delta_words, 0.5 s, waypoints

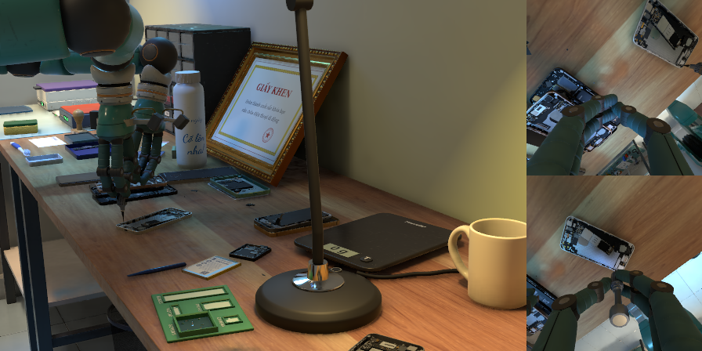R -250 321 1202, 0 100 0, -22 0 -98, 4, tips 0 -11 145, 12 10 146, -12 11 146. L -250 339 1356, -20 95 -24, -34 -30 -89, 0, tips 0 5 145, 12 -3 147, -12 -5 146. Base. Camera 391, -1 25 97, 100 2 0

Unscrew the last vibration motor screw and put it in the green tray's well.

R right 1 up 5 near 1 cw 48 close 4t500521489i500486494m500481491 L right 0t500498500i500502499m500501499 B500500500
